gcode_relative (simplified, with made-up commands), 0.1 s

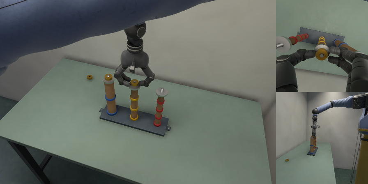R 150 -796 254, 0 0 -100, 79 61 0, 36, tips 0 -30 159, 15 28 160, -15 29 160. Base. Camera -330 -358 859, 51 -49 -71, -68 -74 2

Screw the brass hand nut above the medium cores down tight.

G91 G1 X0.4 Y-0.4 Z-0.5 A-0.1 B-0.1 C10.6 S35.8
